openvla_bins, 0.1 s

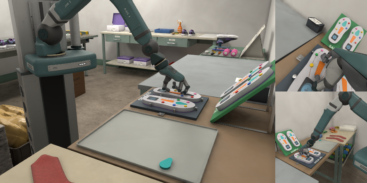R 171 8 1038, 4 88 48, 90 18 -41, 32, tips 16 15 109, 16 79 109, 6 45 63. Camera 388, 0 -94 -34

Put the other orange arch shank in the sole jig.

128 128 128 128 128 128 96 128 127 129 128 129 129 128 128 128
